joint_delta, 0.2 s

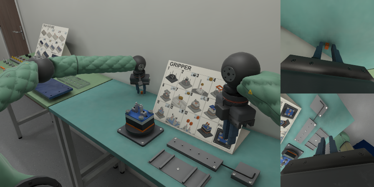R joints 66 69 -51 130 -86 108 106, 571 -352 1064, 0 0 -100, -74 -68 0, 14. L joints 88 25 -100 58 81 -70 55, 1071 211 868, 26 8 -96, -31 95 0, 28. Torso joints 636. Camera 6 -389 1487, 77 44 -46, 47 -88 -5

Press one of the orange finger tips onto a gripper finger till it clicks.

L501500500500499500499475
